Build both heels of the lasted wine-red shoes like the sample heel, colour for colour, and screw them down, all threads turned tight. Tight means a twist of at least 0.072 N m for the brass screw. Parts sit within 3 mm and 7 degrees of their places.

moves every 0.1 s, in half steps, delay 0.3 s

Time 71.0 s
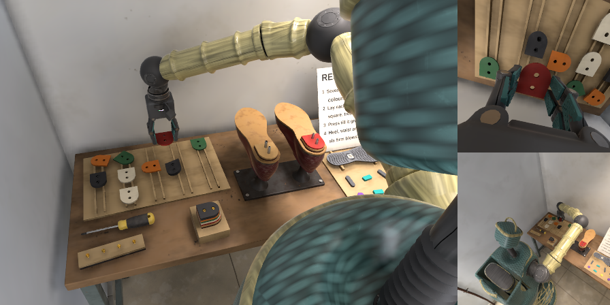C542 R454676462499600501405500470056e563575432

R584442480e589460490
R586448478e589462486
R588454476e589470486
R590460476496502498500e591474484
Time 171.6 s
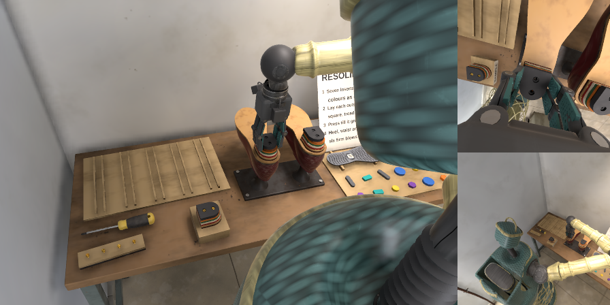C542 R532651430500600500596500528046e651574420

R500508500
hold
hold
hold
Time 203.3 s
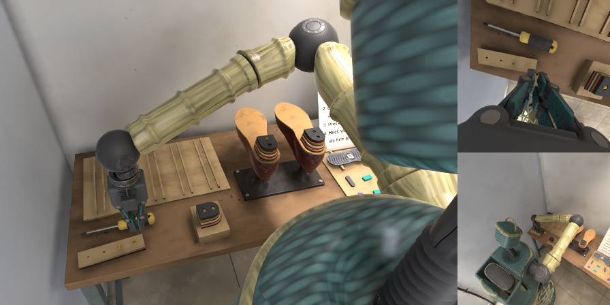C542 R450673377499600500596501529008e550582430

R585460544e606478509
R585460542e608480505
R587458542e606482499
R587460544e609484495
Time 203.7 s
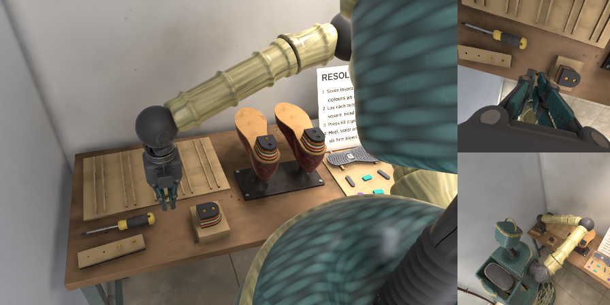C542 R469664386499600501596500529008e573576434

R585462544498500500500e611492492
R587464544e609494485
R589468544e610498481
R589472544e608502477
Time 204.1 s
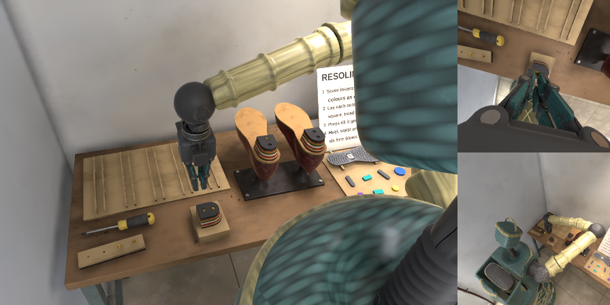C542 R488656396499600500596501529008e597573435

R589474546e604506473
R589478546e602508469
R589482546e597514466
R581488542e588518468
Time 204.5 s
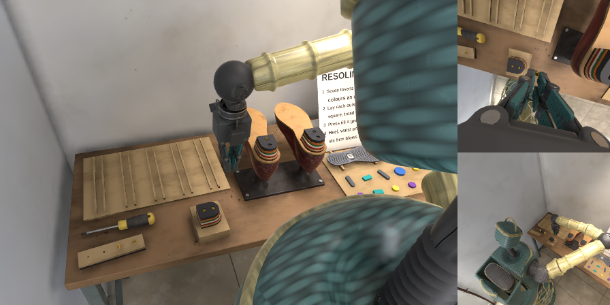C542 R508649406499600500596501529008e622572431

R572492537e574516469
R558494530e558516474
R545496521e546514479
R529498514e527508486
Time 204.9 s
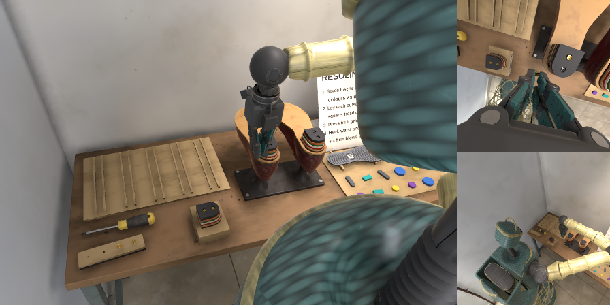C542 R526645416499600500596501529008e645575424

R515498509e515506493
R506498504
hold
R500500500
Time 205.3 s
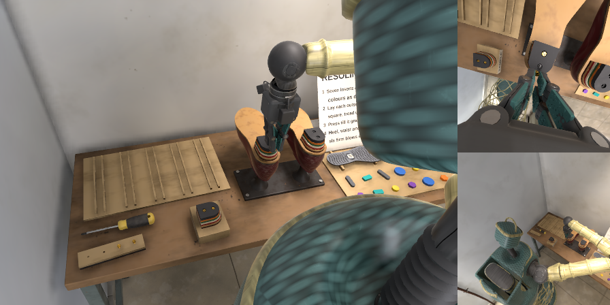C542 R535644420499600500596501529008e655578419

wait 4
R498500498
hold
hold
hold
R498502504
R497506510
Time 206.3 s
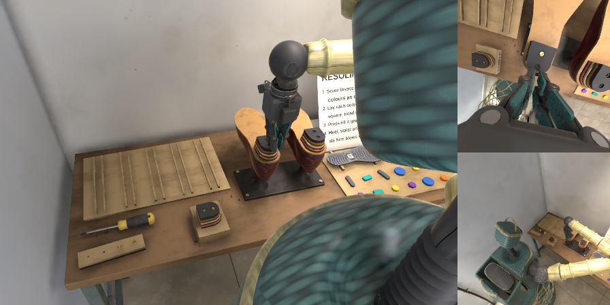C542 R535644421500600500596500529008e656579419

R497512510
R498516506
R498514502
R500512500
R500510498
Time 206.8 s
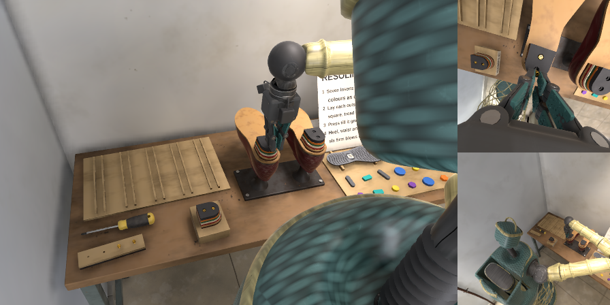C542 R535646422500600500596500529008e656579419

R500510498
R500510500
hold
hold
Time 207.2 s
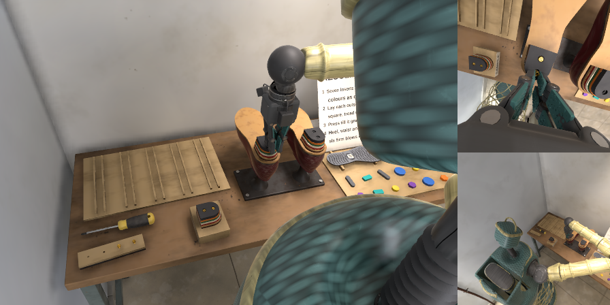C542 R535648422499600501596501529008e656580419

R500502500
R500496500
R500494500
R500496498
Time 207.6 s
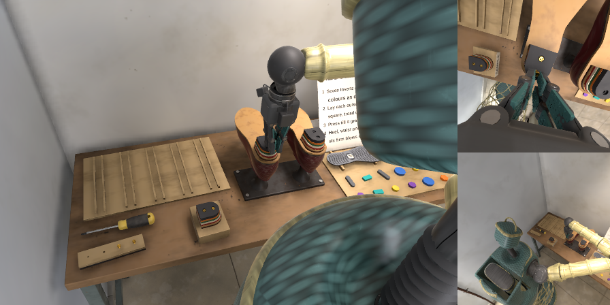C542 R535648422499600501596501529008e656580419

R500500496
R500504498
R500508500
R500510500
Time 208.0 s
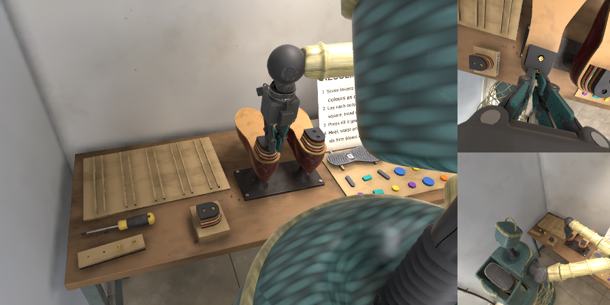C542 R535648422500600500596500529008e656580419

hold
hold
hold
R498500500500500500510
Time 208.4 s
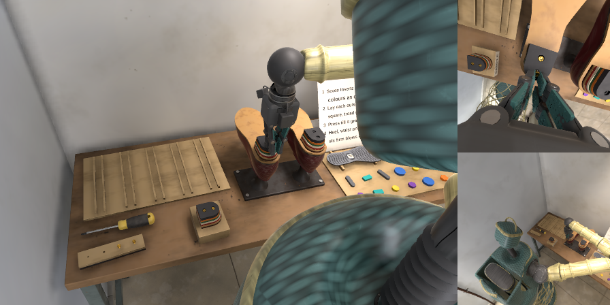C542 R535649422500600500596500529008e656580419

R498500500500500500508
hold
R500500498
hold
hold
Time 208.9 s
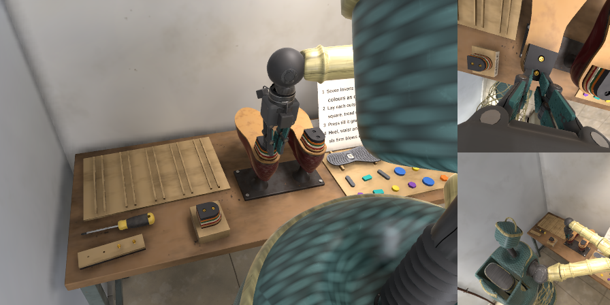C542 R535649422500600500596500529017e655580419

R498494500
R498486500
R494476496500500498507
R487466491e488490505
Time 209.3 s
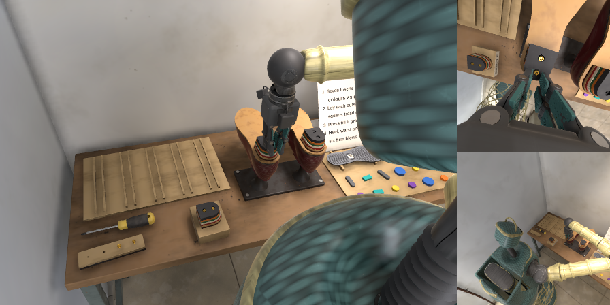C542 R535649422500600500596500529016e656580419

R469470484
R450488475
R432504465
R419512456e415482534
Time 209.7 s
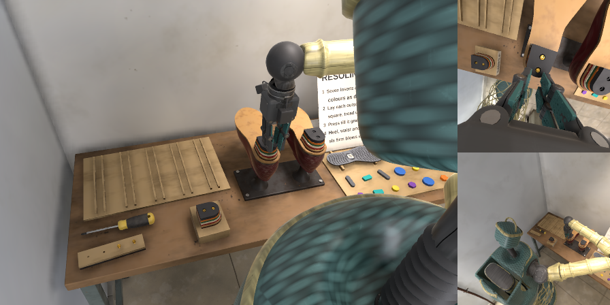C542 R534644421500600500596500529023e654578420

R413518452e405488536
R413524454e402492533
R413528454e400492529
R415534454e398498525
